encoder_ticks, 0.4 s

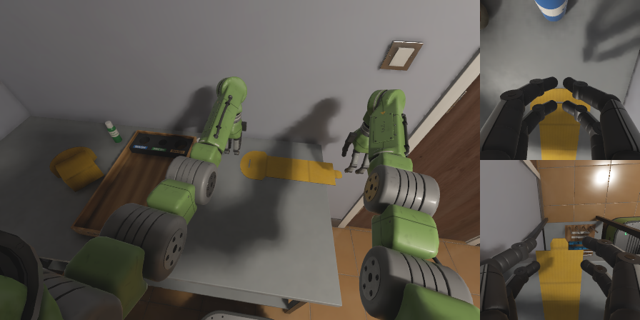R joints 12 49 30 17 140 118 -51, 678 -320 85, 0 0 -100, -100 2 0, 60, tips 18 -38 147, 18 38 147, -18 37 147, -18 -37 147. L joints -8 55 4 45 48 -131 -125, 685 118 84, 0 1 -100, 100 -2 0, 6, tips 18 11 147, 18 -11 147, -18 -11 146, -18 11 146. Torso joints 661. Base. Camera 113 10 704, 64 9 -76, 14 -99 0
2180,2603,2394,2246,3642,3395,1471,60,18,-38,147,18,38,147,-18,37,147,-18,-37,147,1961,2673,2098,2564,2590,552,620,6,18,11,147,18,-11,147,-18,-11,146,-18,11,146,661,0,0,2048

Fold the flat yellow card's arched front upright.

2181,2602,2411,2239,3633,3411,1462,60,18,-38,147,18,38,147,-18,38,147,-18,-38,147,1961,2675,2104,2572,2608,525,638,6,18,11,147,18,-11,147,-18,-11,147,-18,11,147,624,0,0,2048
